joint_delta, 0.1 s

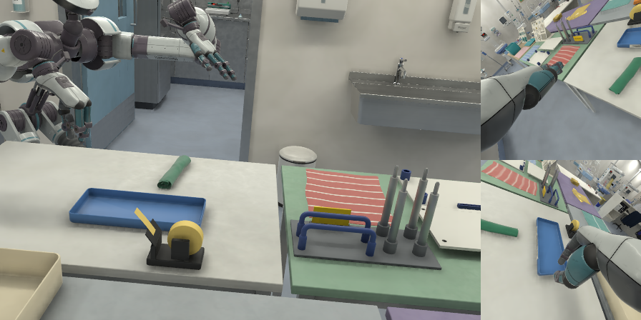R joints 118 72 -64 98 76 -75 23, 785 -485 1010, 0 0 -100, 100 3 0, 7, tips 22 38 153, 24 77 155, 9 54 93. L joints 123 37 -60 109 61 -103 61, 761 94 1079, 0 0 -100, -100 -2 0, 35, tips 72 -128 92, 38 -177 119, 6 -189 125. Torso joints 290. Base. Camera 1773 -1228 1459, -48 78 -39, 83 55 8

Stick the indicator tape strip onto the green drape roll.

R500500500500500500500499t500500500i500500500m500501500 L500500500500500500500499t501500500i500500499m499500500 B523530480
